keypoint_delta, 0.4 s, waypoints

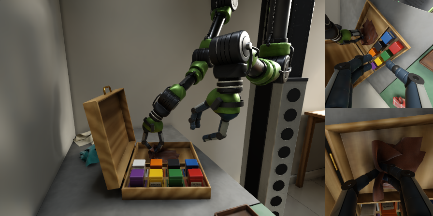R -42 352 712, 1 100 0, 100 -1 1, 0, tips 0 -7 143, 12 7 145, -12 7 145. L 115 178 480, -36 82 44, 52 57 -63, 30, tips 0 24 145, 12 -23 146, -12 -23 147. Base. Camera 399, 0 22 98, 100 0 0

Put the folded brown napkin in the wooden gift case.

R488509500495500500504500500t500502499i500499499m500497499 L500500500502503497497498502t500500500i500500500m500500500 B500500500
